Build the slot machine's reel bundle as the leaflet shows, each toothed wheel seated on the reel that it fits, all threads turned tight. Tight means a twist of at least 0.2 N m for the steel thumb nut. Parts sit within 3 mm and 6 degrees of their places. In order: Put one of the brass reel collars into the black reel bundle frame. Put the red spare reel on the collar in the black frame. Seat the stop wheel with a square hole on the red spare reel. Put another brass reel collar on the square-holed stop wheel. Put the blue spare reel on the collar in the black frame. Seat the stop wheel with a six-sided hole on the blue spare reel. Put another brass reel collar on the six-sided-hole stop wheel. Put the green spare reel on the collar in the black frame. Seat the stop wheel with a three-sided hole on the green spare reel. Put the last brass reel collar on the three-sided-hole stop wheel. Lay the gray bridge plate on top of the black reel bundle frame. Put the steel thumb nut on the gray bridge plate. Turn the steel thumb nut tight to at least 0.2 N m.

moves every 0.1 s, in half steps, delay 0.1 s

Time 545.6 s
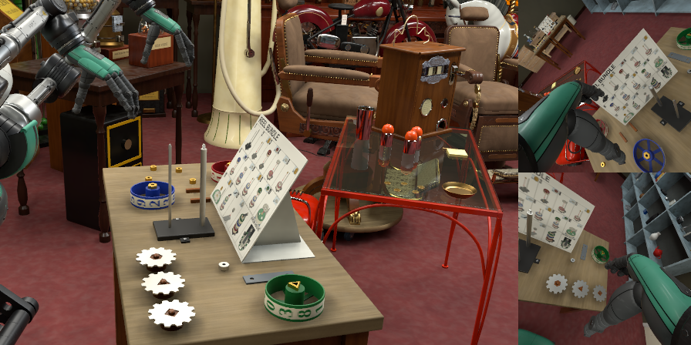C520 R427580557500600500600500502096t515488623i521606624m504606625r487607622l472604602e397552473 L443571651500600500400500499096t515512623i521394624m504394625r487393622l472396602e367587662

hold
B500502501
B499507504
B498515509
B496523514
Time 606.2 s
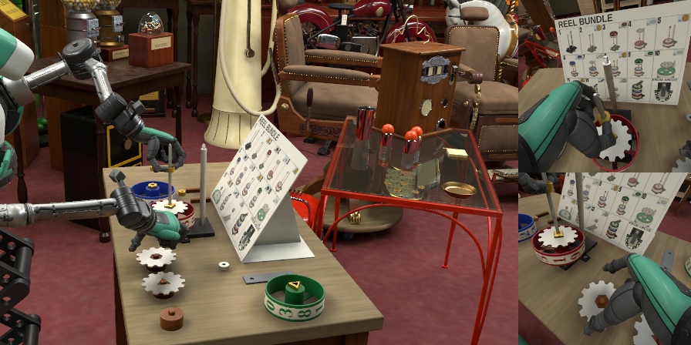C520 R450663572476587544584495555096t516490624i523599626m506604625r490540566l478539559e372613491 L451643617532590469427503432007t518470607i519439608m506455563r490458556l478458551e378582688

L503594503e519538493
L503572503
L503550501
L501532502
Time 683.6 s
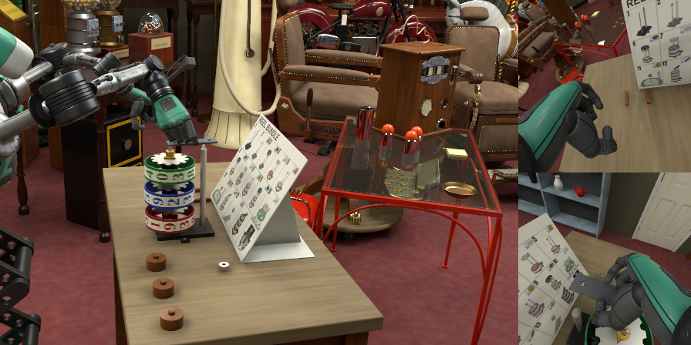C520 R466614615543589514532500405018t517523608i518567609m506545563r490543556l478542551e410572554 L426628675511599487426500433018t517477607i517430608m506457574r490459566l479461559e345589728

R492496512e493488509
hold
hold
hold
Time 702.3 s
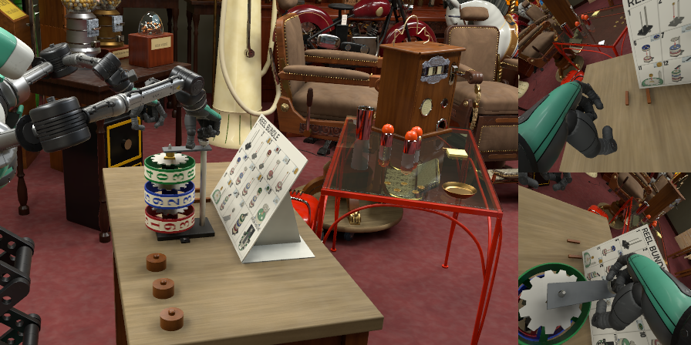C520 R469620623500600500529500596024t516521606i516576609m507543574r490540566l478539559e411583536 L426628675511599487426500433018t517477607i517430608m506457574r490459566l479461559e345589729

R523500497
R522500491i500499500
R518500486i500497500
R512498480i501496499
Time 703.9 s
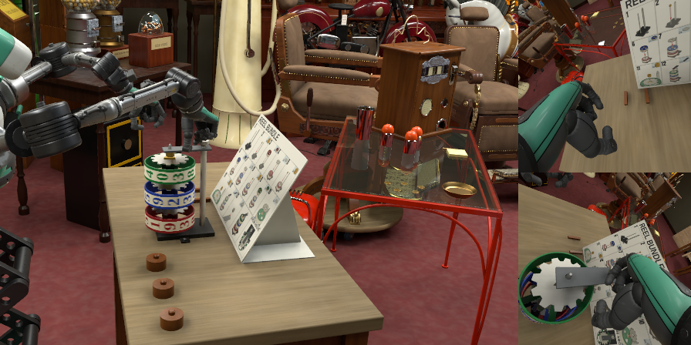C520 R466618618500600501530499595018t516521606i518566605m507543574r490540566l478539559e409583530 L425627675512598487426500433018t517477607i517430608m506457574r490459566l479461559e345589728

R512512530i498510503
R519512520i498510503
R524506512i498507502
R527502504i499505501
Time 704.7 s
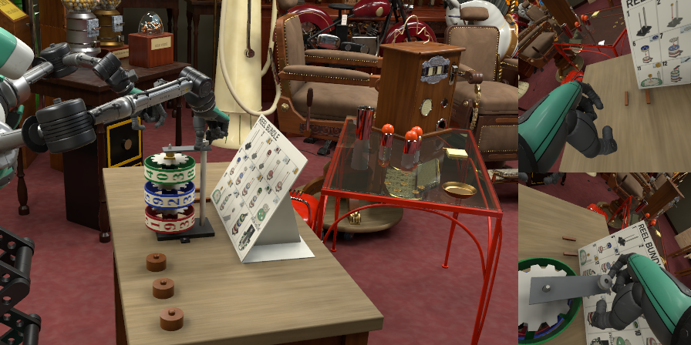C520 R473620621500600500529500596024t516521606i516576609m507543574r490540566l478539559e412584537 L426628675511599487426500433018t517477607i517430608m506457574r490459566l479461559e345589728

R504500477i501496499e491498484
R495500476
R486498475i500496499
R480498478
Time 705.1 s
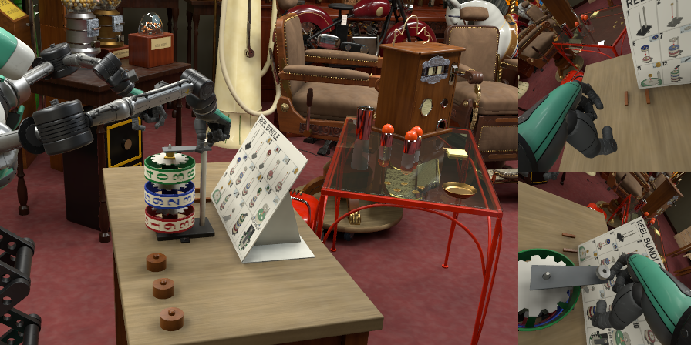C520 R474620617500600500530500595022t516521606i516574608m507543574r490540566l478539559e411584534 L426628675511599487426500433018t517477607i517430608m506457574r490459566l479461559e345590728

R476498484i501496499
R471498492
R467498503i501496499
R467498513
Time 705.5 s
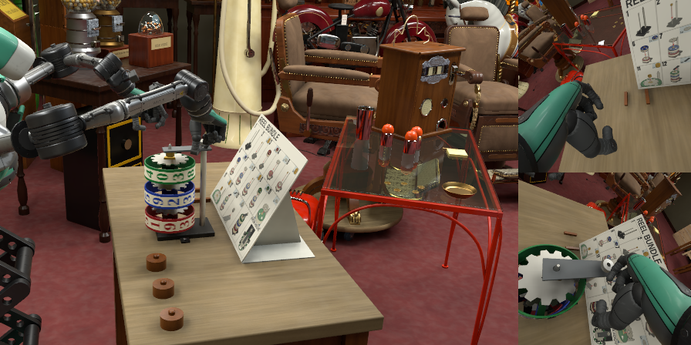C520 R471620613500600500532500595020t516521606i517569607m507543574r490540566l478539559e409584529 L427628675511599487426500433018t517477607i517430608m506457574r490459566l479461559e345590728

R470502527
R478502537i499505501
R490504540i498510503
R503506540i498513504
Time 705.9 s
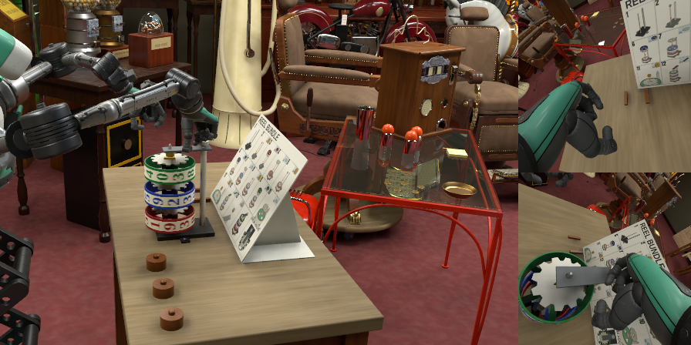C520 R466619618500600501530499595018t516521606i518565605m507543574r490540566l478539559e409584530 L425627675512599487426500433018t517477607i517430608m506457574r490459566l479461559e345590728

R513512532i498512503e509492529
R520512522i498511503
R524506512i498508503
R526500505
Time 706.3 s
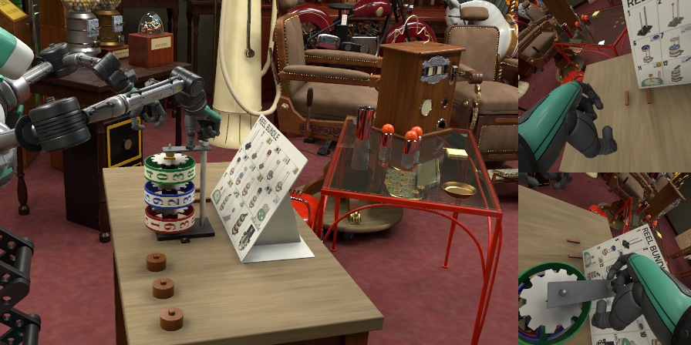C520 R469620623500600500529500596024t516521606i516578608m507543574r490540566l478539559e411583535 L426628675511599487426500433018t517477607i517430608m506457574r490459566l479461559e345590729

R518500502i500500501
Ri501495499
Ri501494498
R500498500
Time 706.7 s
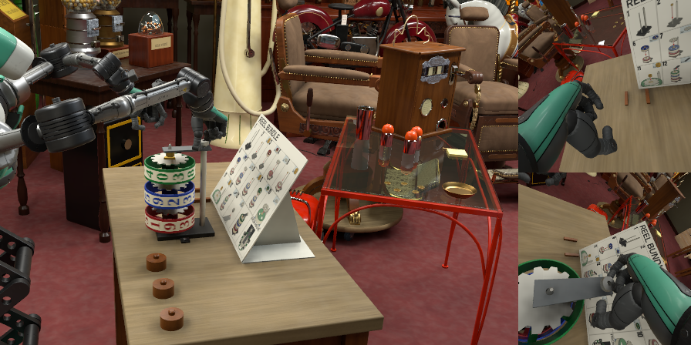C520 R471620623500600500529500596023t516521606i516576609m507543574r490540566l478539559e412584537 L426628675511599487426500433018t517477607i517430608m506457574r490459566l479461559e345589728

hold
Ri500496499
R502498495
R511498489i501496499
R515498483
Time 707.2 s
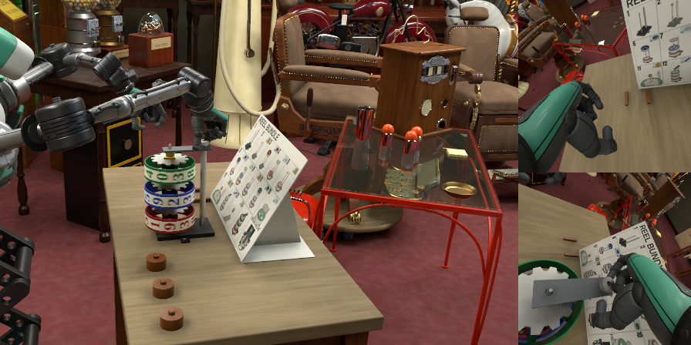C520 R472620623500600500529500596023t516521606i516574608m507543574r490540566l478539559e412584537 L426628675511599487426500433018t517477607i517430608m506457574r490459566l479461559e345589728

R513500478i501496499
R504500473i500495499
R495500472
R487498473
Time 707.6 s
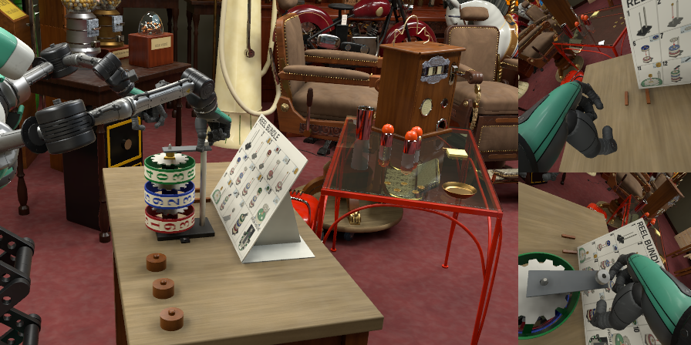C520 R474620619500600500530500595022t516521606i516574608m507543574r490540566l478539559e411585535 L426628675511599487426500433018t517477607i517430608m506457574r490459566l479461559e345589728

R480498478
R476498484
R471498492e487494477
R466498501
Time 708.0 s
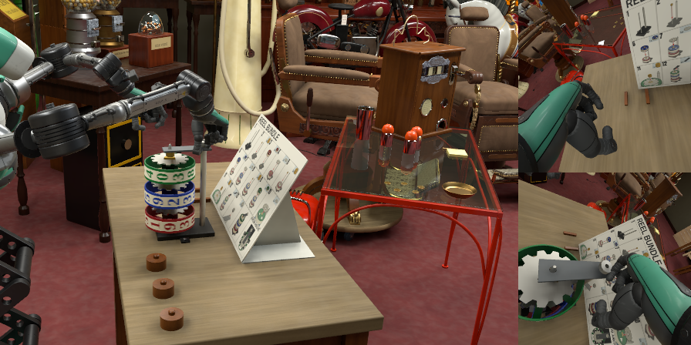C520 R472620614500600500531500595022t516521606i516572608m507543574r490540566l478539559e409585530 L427628675511599487426500433018t517477607i517430608m506457574r490459566l479461559e345589728

R462498513
R463498526i501497499
R465500537
R477502546i499507502
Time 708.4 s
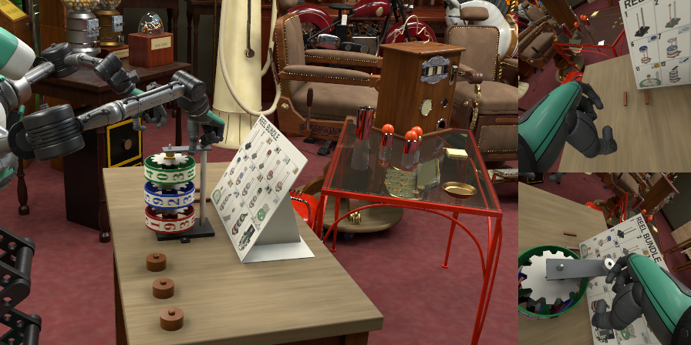C520 R469620614499600501533499595016t516521606i518562604m507543574r490540566l478539559e408584529 L427628674511599487426500433018t517477607i517430608m506457574r490459566l479461559e345589728

R494506545i498512504
R511512534i498513504
R520512522i498510503
R523504510
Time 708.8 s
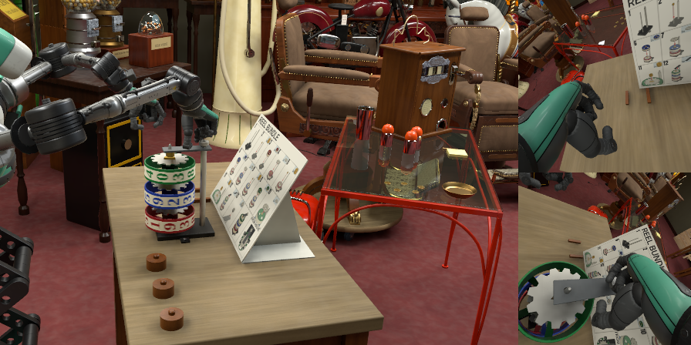C520 R467620623500600500529500596021t516521606i517572607m507543574r490540566l478539559e411584534 L426628676511598487426500433018t517477607i517430608m506457574r490459566l479461559e345590729

R522500502i499504501
R521498498i499500500
R522500491i500499500
R518500486i500496499e501498504
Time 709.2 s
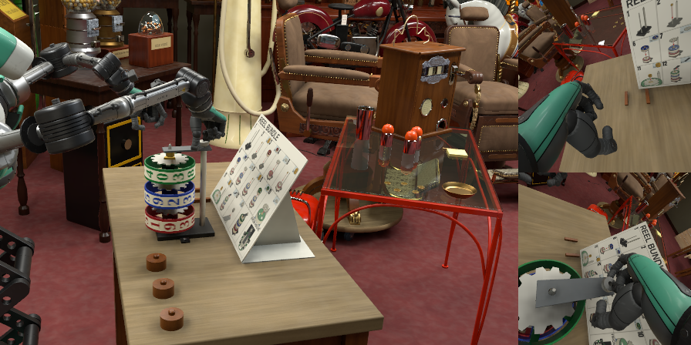C520 R472620623500600500529500596024t516521606i516577609m507543574r490540566l478539559e412584537 L426628675511599487426500433018t517477607i517430608m506457574r490459566l479461559e345589728

R513500480i501496499
R504498477
R494500474i500497499
R486500475
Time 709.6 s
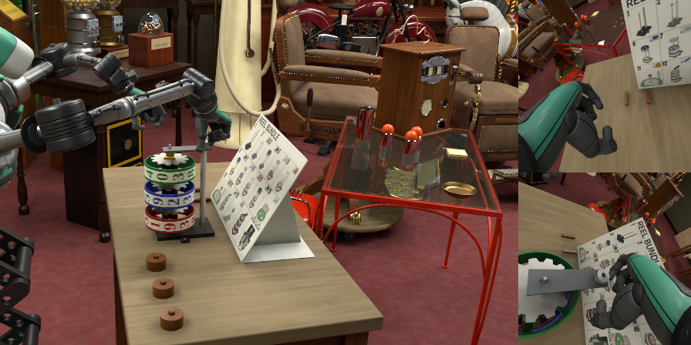C520 R474620619500600500530500596023t516521606i516575608m507543574r490540566l478539559e411585535 L426628675511599487426500433018t517477607i517430608m506457574r490459566l479461559e345589728

R481500480i500496499
R477498485
R471498492i501496499
R466498501
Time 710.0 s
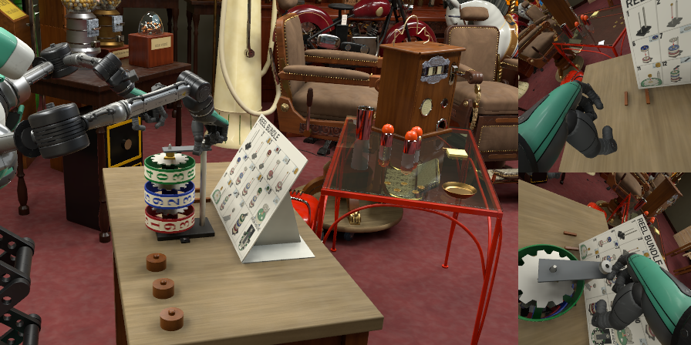C520 R472621614500600500531500595023t516521606i516575608m507543574r490540566l478539559e409585530 L427628675511599487426500433018t517477607i517430608m506457574r490459566l479461559e345589728

R464498512i501496500
R469500525
R472502537i500501501
R483504543i499507502e507490523
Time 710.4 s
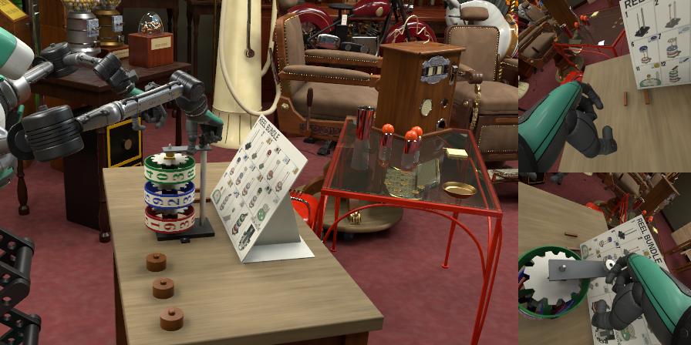C520 R468620614500600501532499595017t516521606i518562605m507543574r490540566l478539559e409585529 L426627674511599487426500433018t517477607i517430608m506457574r490459566l479461559e345589728

R497506542i498512504e507486527
R511512532i498512504e509492529
R520512522i498511503
R524504512i498507501
